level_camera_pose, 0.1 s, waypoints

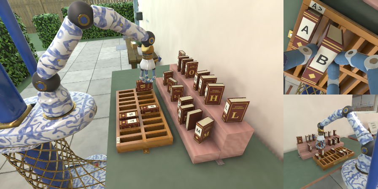R 7 428 811, -5 100 8, 11 8 -99, 20, tips 0 -28 146, 8 10 142, -8 10 142. Base. Camera 1430, -4 55 84, 100 7 0
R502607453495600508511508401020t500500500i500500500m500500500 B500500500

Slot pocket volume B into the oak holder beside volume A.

R501612454490599508514509401005t500527487i505483497m496482497
